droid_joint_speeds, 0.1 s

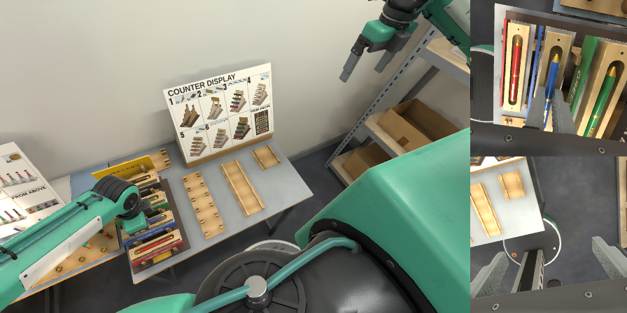R joints 73 53 -53 128 -83 115 -107, 437 -244 1255, 0 0 -100, 0 -100 0, 110. L joints 52 79 -89 119 64 -63 -42, 387 421 921, 0 0 -100, 100 5 0, 10. Torso joints 806. Base. Camera 120 272 1580, 49 -25 -83, -39 -92 5

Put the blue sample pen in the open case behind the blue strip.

[0.00, 0.00, 0.00, 0.00, 0.00, 0.00, 0.00, 0.00, -0.04, -0.03, -0.02, -0.04, -0.04, 0.04, 0.01, 0.92, 0.000, 0.000, 0.000, 0.00]
